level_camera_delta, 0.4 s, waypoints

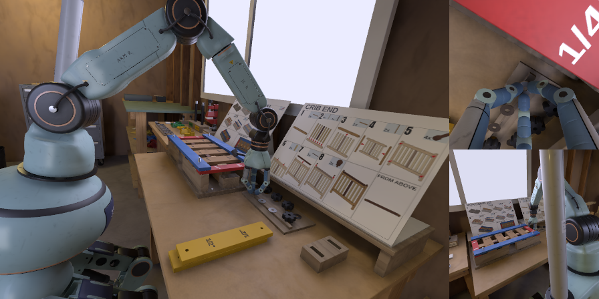R 130 325 646, 0 100 0, 89 0 46, 10, tips 0 -10 147, 13 7 148, -12 7 148. Base. Camera 340, 2 28 96, 100 -8 0

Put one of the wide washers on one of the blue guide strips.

R500493500500500500490t500506497i491495496m510494494 B500500500
